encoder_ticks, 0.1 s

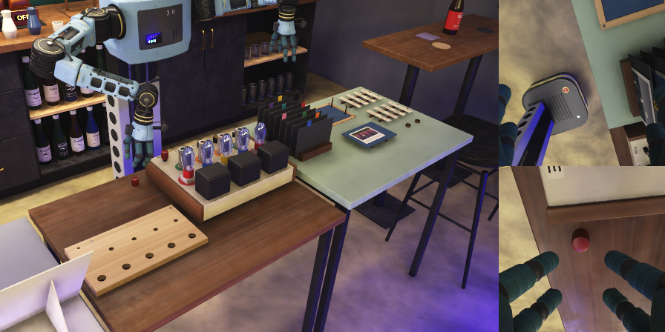R joints 84 65 -106 114 72 -83 62, 402 -318 100, -4 -22 -97, 99 -17 0, 37, tips 18 -26 131, 19 26 131, -19 26 131, -19 -26 131. L joints 101 90 -85 117 -83 104 6, 372 399 305, 0 0 -100, 93 -37 0, 112, tips 19 66 131, 19 -66 131, -19 -66 131, -19 66 131. Torso joints 733. Base. Camera 1570 -1032 952, -57 62 -54, 70 71 7
3002,2792,840,3345,2867,1106,2754,37,18,-26,131,19,26,131,-19,26,131,-19,-26,131,3197,3075,1080,3379,1107,3232,2112,112,19,66,131,19,-66,131,-19,-66,131,-19,66,131,733,0,0,2048

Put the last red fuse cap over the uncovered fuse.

2979,2806,788,3347,2785,1192,2579,37,18,-26,131,19,27,131,-19,26,131,-19,-26,131,3196,3075,1079,3379,1106,3231,2112,112,19,66,131,19,-66,131,-19,-66,131,-19,66,131,733,0,0,2048
